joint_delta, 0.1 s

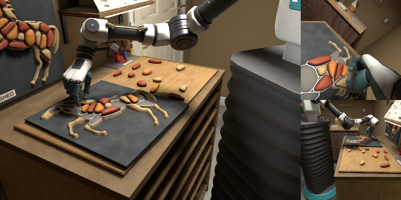R joints 19 42 77 73 -76 -59, 477 -429 68, 5 2 -100, 67 74 5, 18, tips 11 25 123, 15 73 126, 6 43 74, -10 40 66, -22 39 59. Torso joints 443. Base. Camera 541 362 471, -32 -82 -47, -93 38 -1

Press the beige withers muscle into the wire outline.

R495499489514506491504t505497502i500500500m500500500r500500500l500500500
